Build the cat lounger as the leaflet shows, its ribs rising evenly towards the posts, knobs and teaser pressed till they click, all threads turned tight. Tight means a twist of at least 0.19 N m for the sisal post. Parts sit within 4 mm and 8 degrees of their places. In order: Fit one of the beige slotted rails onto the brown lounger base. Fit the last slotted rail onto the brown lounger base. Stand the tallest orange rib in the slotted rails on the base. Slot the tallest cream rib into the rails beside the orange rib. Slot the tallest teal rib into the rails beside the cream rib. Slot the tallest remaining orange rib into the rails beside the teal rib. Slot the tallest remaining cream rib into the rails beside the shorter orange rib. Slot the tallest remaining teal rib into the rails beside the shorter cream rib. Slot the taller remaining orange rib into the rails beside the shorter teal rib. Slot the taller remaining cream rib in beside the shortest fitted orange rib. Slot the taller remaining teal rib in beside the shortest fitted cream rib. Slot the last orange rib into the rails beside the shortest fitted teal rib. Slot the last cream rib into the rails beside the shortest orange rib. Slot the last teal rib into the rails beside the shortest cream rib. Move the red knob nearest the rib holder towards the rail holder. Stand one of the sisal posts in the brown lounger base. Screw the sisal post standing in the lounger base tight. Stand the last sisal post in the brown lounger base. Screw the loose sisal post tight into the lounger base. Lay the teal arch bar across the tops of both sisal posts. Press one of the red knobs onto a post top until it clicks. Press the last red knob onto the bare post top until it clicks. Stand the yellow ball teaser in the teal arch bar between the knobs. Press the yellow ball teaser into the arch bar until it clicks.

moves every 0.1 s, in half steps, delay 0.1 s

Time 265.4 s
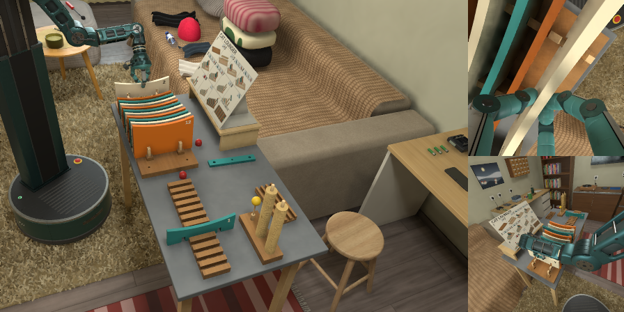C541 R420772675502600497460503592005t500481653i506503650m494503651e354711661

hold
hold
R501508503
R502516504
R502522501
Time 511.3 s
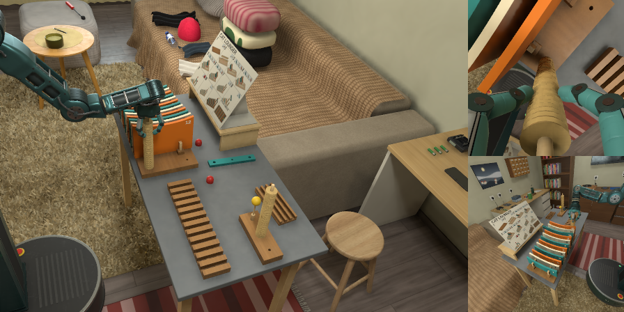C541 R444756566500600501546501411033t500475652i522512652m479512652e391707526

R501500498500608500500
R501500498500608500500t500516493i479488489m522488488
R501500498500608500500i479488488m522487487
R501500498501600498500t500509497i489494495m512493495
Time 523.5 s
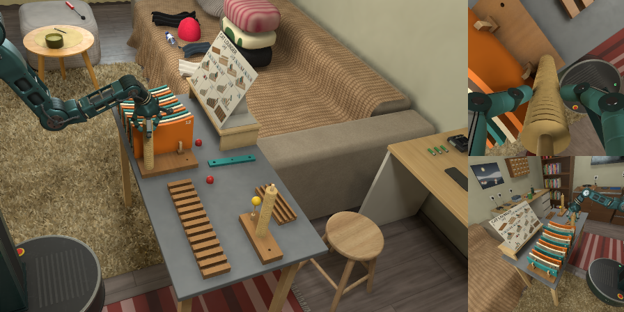C541 R444756566499600501434500425037t500473652i524514652m477513652e375715524

R501502498503394499500i502501500
R503502499501392498500t500502500i498499500m502499500
R503502499501392498500t500504500m504498500
R504502498500396500500
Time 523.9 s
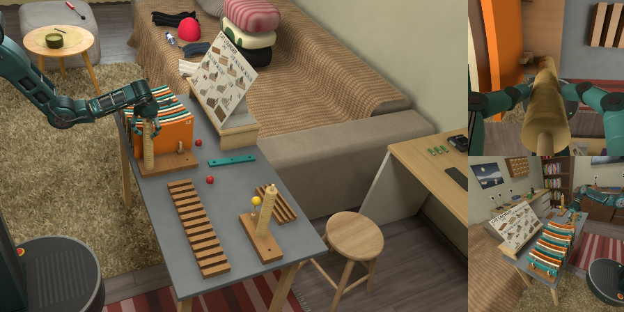C541 R444756566500600501501501400042t500470652i526515652m475514652e384712524

R504502498500408500500t500504500i501501500m503498500
R501502498502430501500t500504499i495497498m506497498
R501502498502484501500t500513494i482490492m518490491
R503502499499540502500t500521489i472484484m528484482
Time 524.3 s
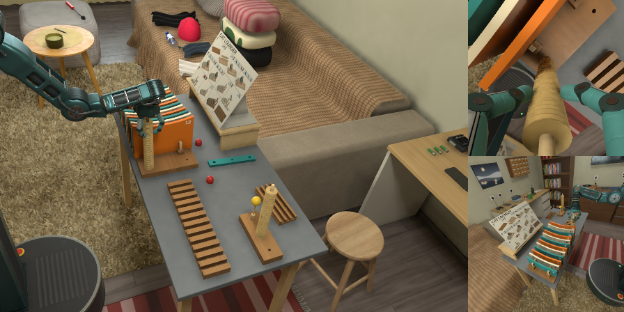C541 R444756566500600501561501421036t500474652i524514652m478513652e393706527

R501500498499580502500t500516493i478487489m522487488
R501500498500598500500t500513495i481489491m519489490
R502500497500606500500t500515494i479488490m521488489
R502500497500608500500t500517492i477487487m523487486
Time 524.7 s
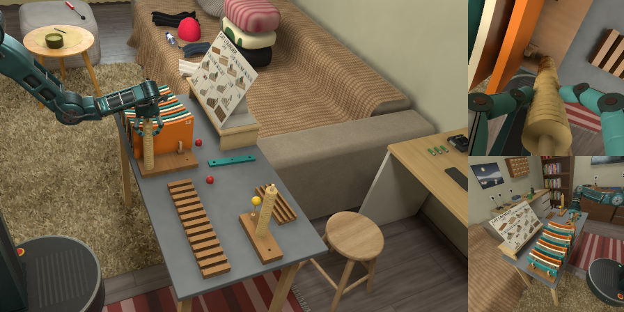C541 R444756566499600501521501402032t500476651i523513651m480512652e387710525

R502500497500608500500t500519491i474485486m525485484
R500500496500606500500t500515493i479488489m521488488
R500500496500592500500t500505498i493496497m507496497
R500500496500574500500t500499500i501500500m499500500
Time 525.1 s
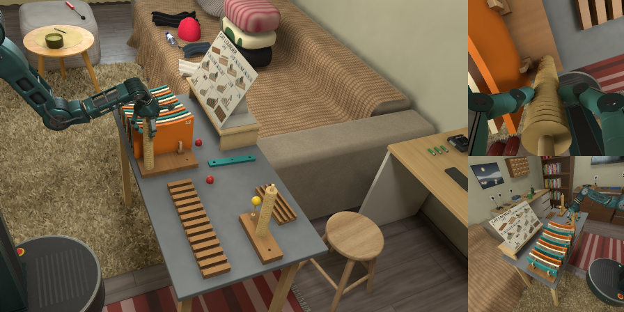C541 R444756566499600501447500415032t500476651i522513651m480512652e377715524

R500500496500544500500t500499500i501501500m499501500
Rt500498500i501501500m499501500
R501502498t500498500i502501500m499501500
Rt500497500i503502500m497502500
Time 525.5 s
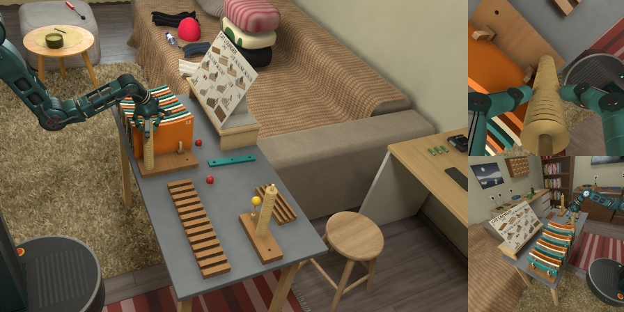C541 R444756566500600501421501438037t500473652i524514651m477513652e374716524

Ri501501500
R501502498500496500500i501501500m496502500
R499502497500472500500t500499500i501501501
R499502497500444500500t500498500
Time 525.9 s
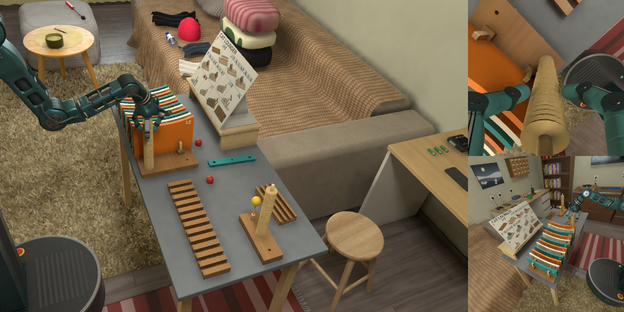C541 R444756566500600501422501438043t500470652i526515652m474515652e374716524

R501502498500418500500
R504502498500402500500i501501500
R504504498501394498500
R504502498503394499500t500502500i498499500m502499500
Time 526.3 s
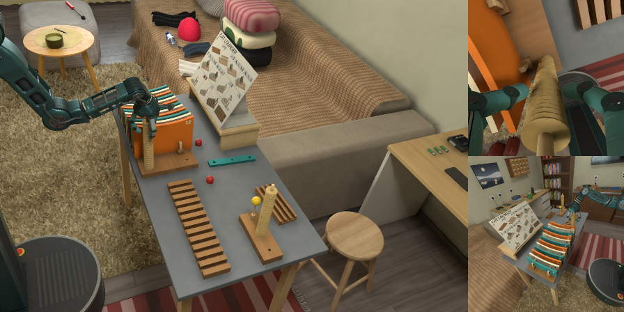C541 R444756566500600500464500407047t500468652i527516652m473516652e379714524

R501502498502394501500t500507500i496498500m504498500
R501500498500396500500t500504500m504498500
R501502498501408498500t500504500i496498500m504498500
R503502499500430500500t500504500i496498500m504498500
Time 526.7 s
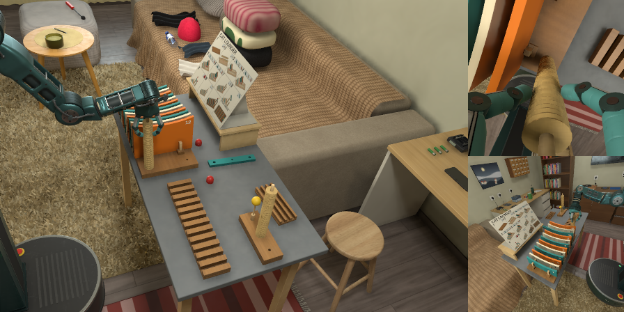C541 R444756566500600501537501407039t500473652i525514652m476514652e389708526

R503502499500484500500t500508497i489494495m511494495
R501502498499538502500t500516493i478487489m521488489
R499502497502580501500i480488489
R502500497500600500500t500514494i481489490m518490490
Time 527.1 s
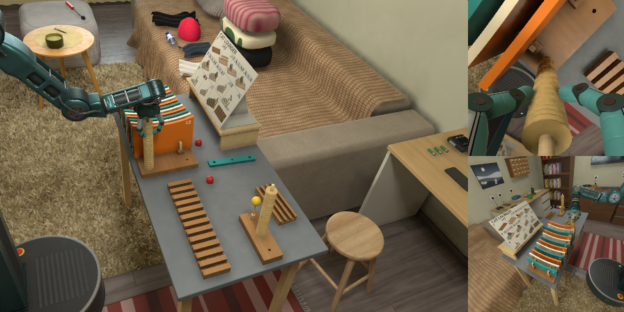C541 R444756566500600501552501415033t500475652i522513652m479512652e392707527

R499500497500606500500m518489490
R499500497500608500500t500517492i478488488m521488488
R499500497500608500500t500519491i476486486m523487486
R499500497500606500500t500515493i481489490m519489490
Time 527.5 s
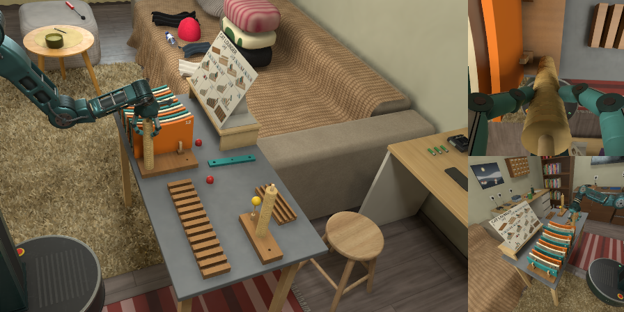C541 R444756566499600501483500402032t500475651i522513652m479512651e381713524

R500500496500592500500t500505498i493496497m507496497
R500500496500570500500t500499500i501500500m499500500
R499500497500516500500t500499500i501501500m499501500
R499500497501462498500t500499500i502501500m499501500
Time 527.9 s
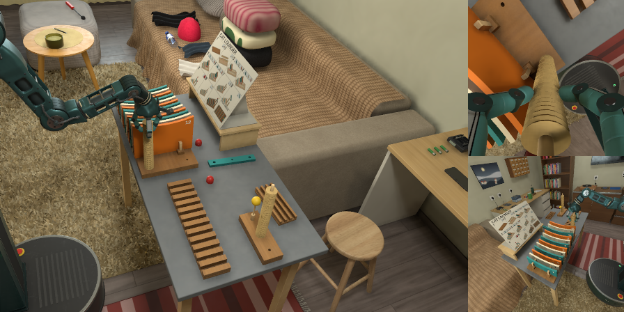C541 R444756566499600501427500432035t500474652i523513652m478512652e374716524

R502502497499422497500t500498500i502501500m498501500
R502502497498402499500t500497500i503502500m497502500
R502502497500394500500t500497500i502501500
R503502499502392501500t500502501i498499501m502499501
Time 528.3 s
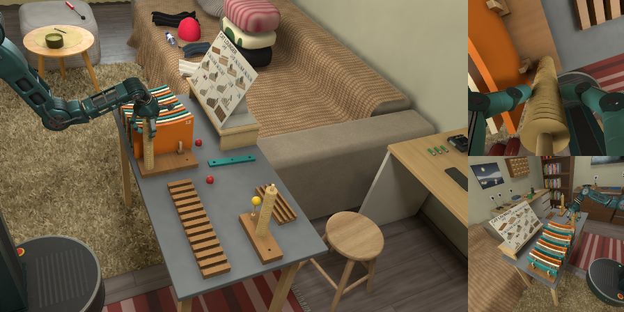C541 R444756566500600500463500407040t500471652i526515652m476514652e378714524

R503502499503394499500t500504501
R503502499501396498500t500504500i496498500m504498500
R502502497500408500500i498499499m501499499
R501500498500430500500t500506498i491495497m508496497
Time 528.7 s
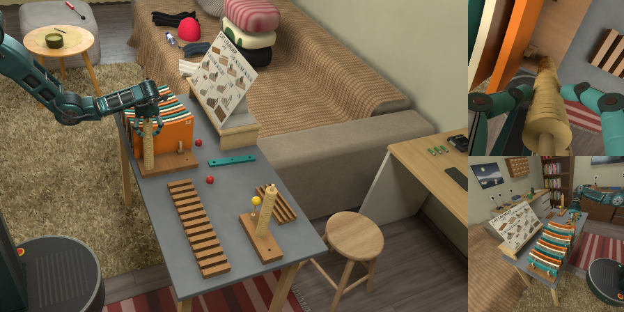C541 R444756566500600501537501407037t500473653i524514653m478513653e389709526

R503500499502484501500t500513495i483490492m516491492
R503502499499540502500t500519491i476486487m524486487
R501502498499580502500t500519491
R501502498500598500500t500518492i478487488m522487488
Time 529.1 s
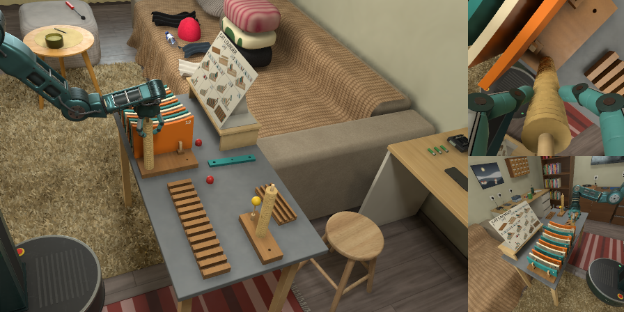C541 R444756566499600501552501415033t500475652i522513652m479512652e392706527

R501500498500606500500t500517492
R501500498500608500500
R501502498500608500500
R499500497500604500500t500513495i484491492m516490492
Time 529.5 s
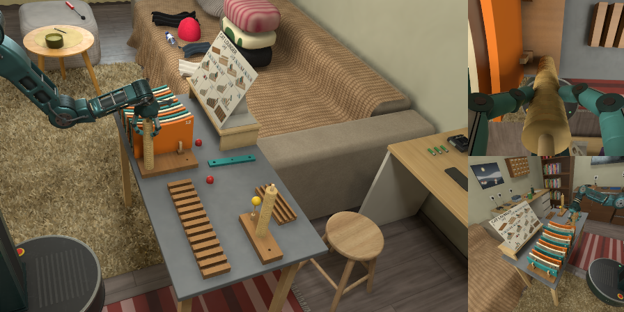C541 R444756566499600500482500402032t500475652i522513652m479512652e381713524

R500500496500592500500t500504499i494497498m506497498
R502500497500570500500t500499500i501500500m499500500
R499502497500516500500i501501500
R499502497500460500500t500499500i502501500m499501500
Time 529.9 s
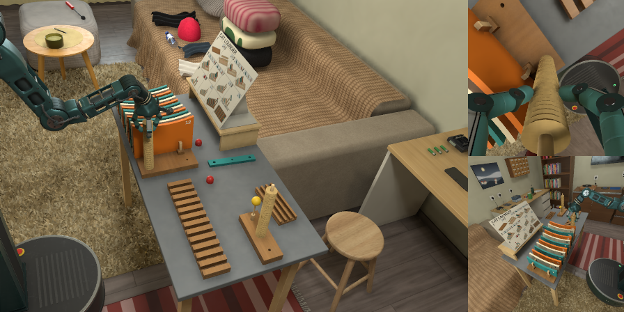C541 R444756566499600501427500432035t500474652i523513652m478513652e374716524

R500502496500420500500t500498500i502501500
R502502497500402500500t500496500i504502500m495503500
R501504498501394498500t500495500
R503502499503392499500t500499500i497499500m503498500
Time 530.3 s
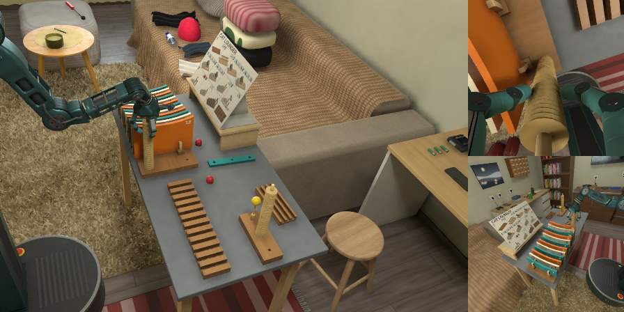C541 R444756566500600500463500407041t500470653i525515652m476514652e379714524

R503502499502394501500m504498500
R503500499500396500500t500501500
R501502498500408500500i496498500m503498500
R501502498502430501500t500506498i493496497m507496497
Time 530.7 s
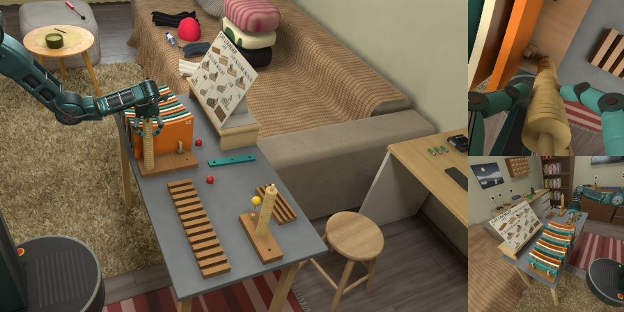C541 R444756566500600500538500407040t500469652i524514652m478513652e389708526

R501502498502484501500t500515494i482490491m518490491
R500502500500540500500t500523490i472484483m527484483
R500500500500580500500t500522490i470483481m530483481
R501500498500598500500
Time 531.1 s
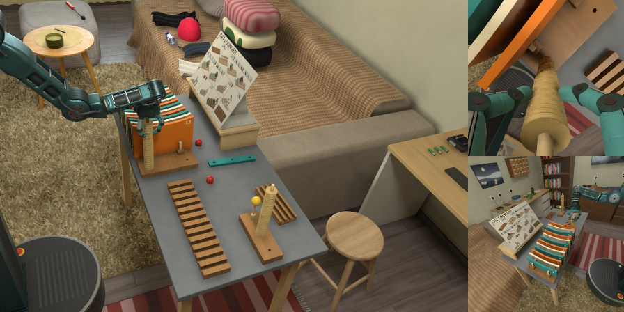C541 R444756566499600501552501415033t500475651i522513652m480512651e392707527

R501500498500606500500t500520490i470483481
R501500498500608500500
R501500498500608500500
R501500498500604500500t500516493i477487487m522487487
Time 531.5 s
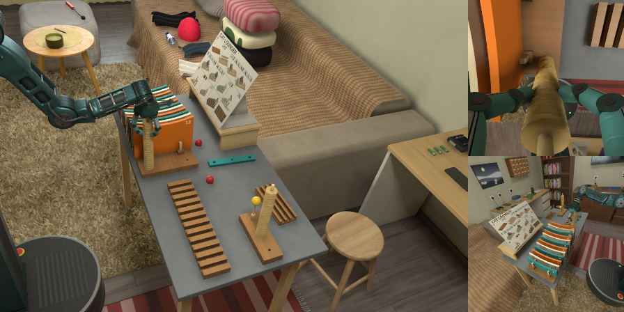C541 R444756566499600501482500402032t500475651i522513652m480511651e381713524

R501500498500592500500t500505498i492495497m508495497
R501500498500570500500t500499500i501500500m499500500
R501500498500516500500t500499500
R502502497500462500500t500499500i501501500m499501500
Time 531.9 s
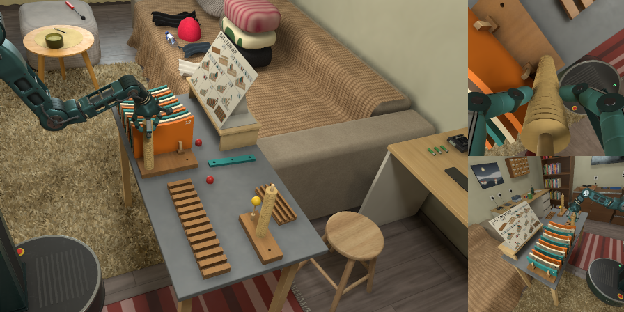C541 R444756566500600501427500432035t500474651i523513652m479512652e374716524

R502502497500420500500t500498500i501501500
R502502497500400500500t500497500i502501500m499501500
R501502498500394500500m499501499
R501502498502394501500t500500501i498499500m499500500
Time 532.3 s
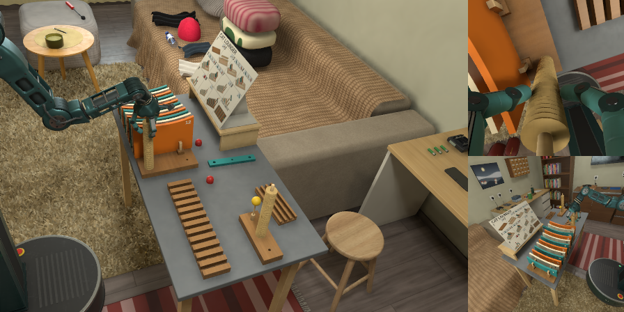C541 R444756566500600500464500407039t500471651i525514652m477513652e379714524

R501502498502392501500t500502501i496498500
R501502498503394499500t500502501m499501500
R501502498502408501500t500503500i499500500m499500500
R501502498502430501500t500504500i501500500
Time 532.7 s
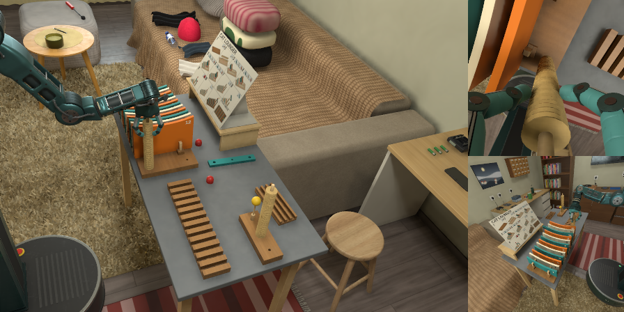C541 R444756566500600501538501407038t500472652i524514653m476514652e389708526

R500502500500484500500
R501502498500540500500t500503499i494496498m505497499
R499502497499580502500t500510496i484490493m515492494
R502502497499598502500t500514494i479488490m519489491
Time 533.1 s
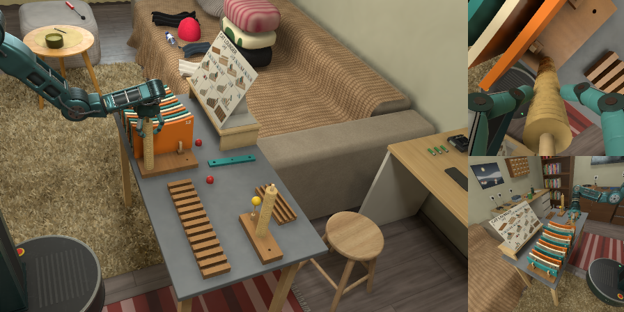C541 R444756566500600501552501415037t500474652i524514652m477513652e392707527

R499502497499606502500t500516493i479488489m519489490
R499502497500608500500t500518492i477487488m521488489
R499502497500608500500t500519491i476486486m523487487
R499502497500606500500t500515493i481489490m518489490
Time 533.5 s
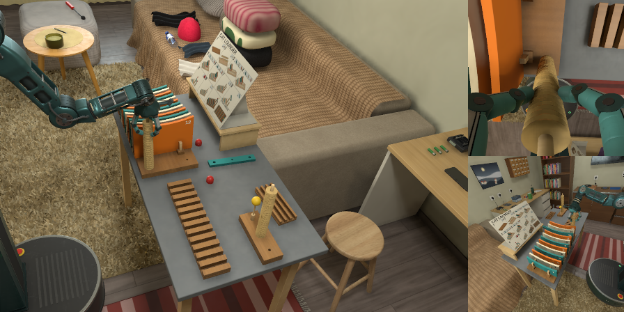C541 R444756566499600500483500401033t500475652i521512652m479512651e382713524

R499500497500594500500t500505498i493496497m506496497
R499500497501576498500t500499500i501500500m499500500
R499500497501544498500t500499500i501501500m499501500
R499502497500518500500t500498500i501501500m499501500
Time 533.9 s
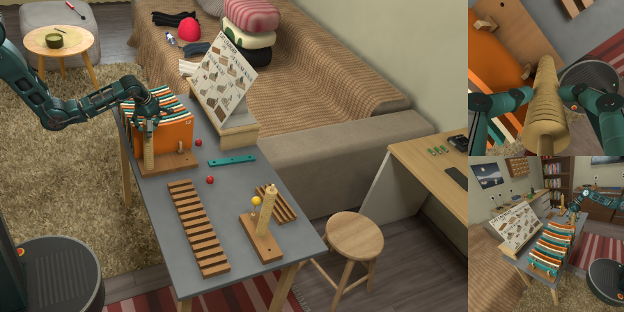C541 R444756566499600501426500432035t500474652i522513652m478513652e374716524

R501502498t500498500i502501500m498501500
Rt500497500i503502500m497502500
hold
R501502498501496498500t500498500i503502500m498501500
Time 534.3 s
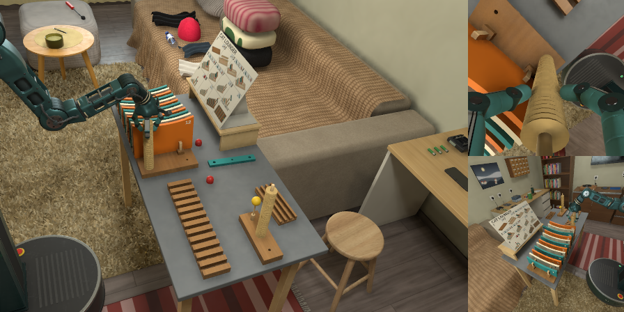C541 R444756566499600501421500438040t500471652i525514652m476514652e374716524

R501502498501472498500m498501500
R499502497500444500500t500499500
R502502497500418500500
R502502497500402500500
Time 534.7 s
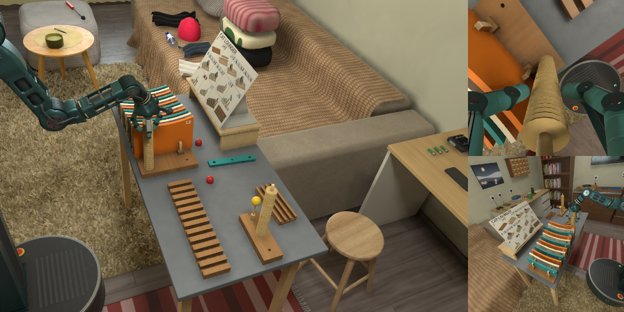C541 R444756566500600501435500424046t500469652i527516652m473515652e375716524

R504502498501394498500t500499500
R503502499501394498500t500502500i498499500m501499500
R504502498501394498500t500504500i496498500m503498500
R503502499500396500500
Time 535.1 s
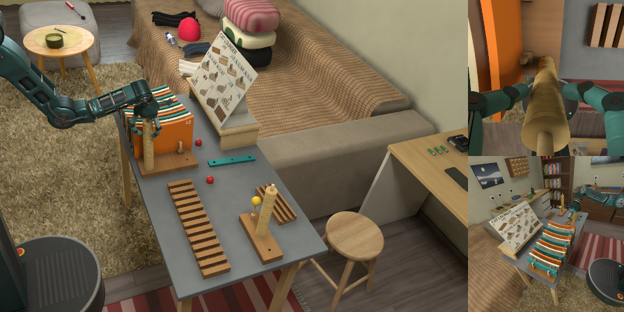C541 R444756566500600501501501400046t500468652i527516652m473516652e383712524

R503502499502408501500t500504500i496498500m503498500
R501502498502430501500t500504500i496498500m503498500
R501502498500484500500t500504501i501500500m503498501
R501502498499538502500t500499501m503498501
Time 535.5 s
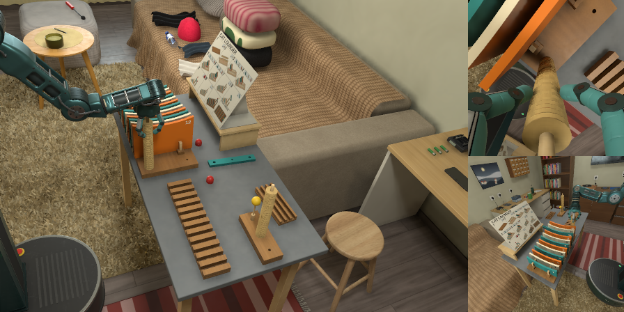C541 R444756566500600501561501421037t500474652i524514653m477514652e393705527

R499502497499580502500t500508497i489493495m510494496
R502502497500598500500t500514493i480488490m518490490
R501502498500606500500t500517492i478487489m519489489
R501500498500608500500t500517492i478487489m519489489
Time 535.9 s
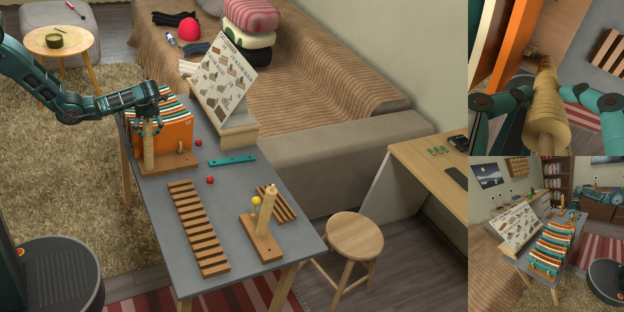C541 R444756566499600500521501402033t500475652i522513652m479512652e387710525

R501500498500608500500t500518491i478487488m520488488
R501500498500606500500t500514494i483490492m515491492
R500500496500592500500t500505499i494496498m505497498
R502500497501570498500t500499500i501500500m499500500
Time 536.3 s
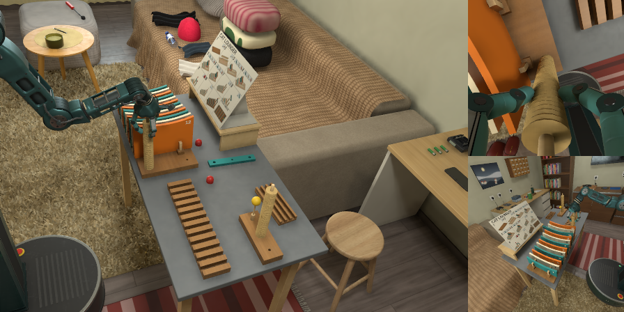C541 R444756566499600500447500415032t500475652i522513651m480512652e377715524

R501500498501516498500t500499500i501501500
R499500497500462500500t500498500i502501500m499501500
R500502496500420500500t500498500i502501500m499501500
R502504497500402500500t500496500i504502500m495503500
